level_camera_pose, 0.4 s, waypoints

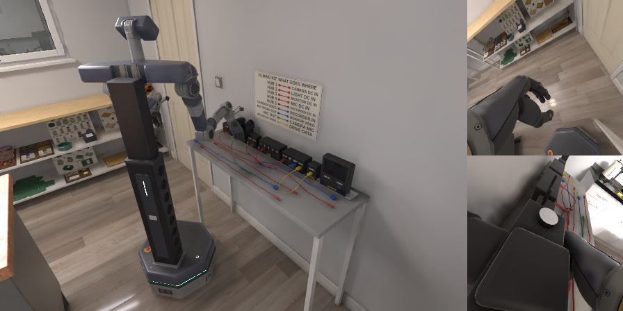R 4 794 1603, 7 99 13, 49 8 -87, 0, tips 14 41 104, 18 61 108, 6 45 63, -10 43 56, -22 42 51. L -569 725 1758, 21 97 -8, 74 -21 -64, 23, tips 15 -28 124, 23 -66 125, 6 -66 125, -10 -40 66, -21 -39 60. Base. Camera 835, -2 49 87, 100 5 0
R501699651507599513549508413000t500500500i500500500m500500500r500500500l500500500 L358681690521597492574479436023t500500500i500500500m500500500r500500500l500500500 B500500500

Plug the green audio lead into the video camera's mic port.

R504698653508599514550508414000t509524480i508471478m500499500r500499500
